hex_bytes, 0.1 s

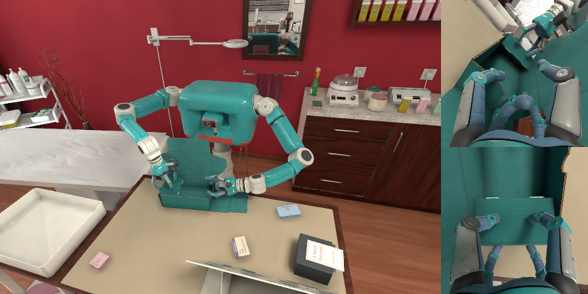R -277 724 792, 22 97 -3, -79 16 -59, 66, tips 0 -40 123, 40 0 123, 0 40 123, -40 0 123. L -72 730 763, -97 20 15, -20 -98 3, 23, tips 0 54 123, 29 0 122, 0 17 79, -26 0 121. Base. Camera 817, -2 56 83, 100 4 0

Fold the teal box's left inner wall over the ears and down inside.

8027F680286284D7F57A4800800800800800800800800800800800800800800800800800800D05800800800800800800800800800800800800800800800
